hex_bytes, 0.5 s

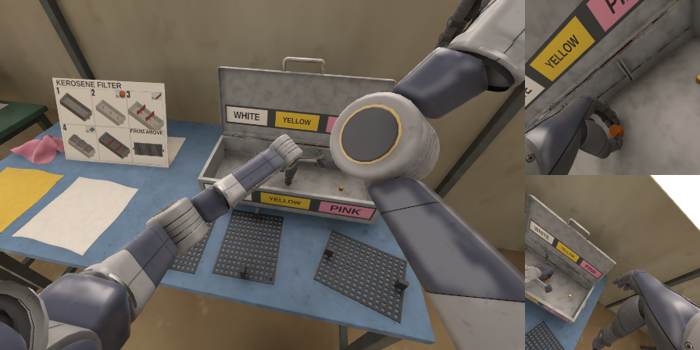R 306 126 388, 0 100 0, 17 0 98, 96, tips 15 -12 123, 21 106 124, 4 106 125, -13 107 122, -28 104 102. L 91 583 562, 0 100 0, -17 0 -98, 21, tips 15 -28 124, 24 -63 126, 6 -64 125, -10 -41 63, -21 -39 57. Base. Head 10 45. Camera 615, 0 71 70, 100 0 0

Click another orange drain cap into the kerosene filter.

8008008008008008000008008008008008008008008008008008008008008008007FA8007EA800800800D087FE83680A8077E480B8008008008017F97E87FE7F67E9800800800800800
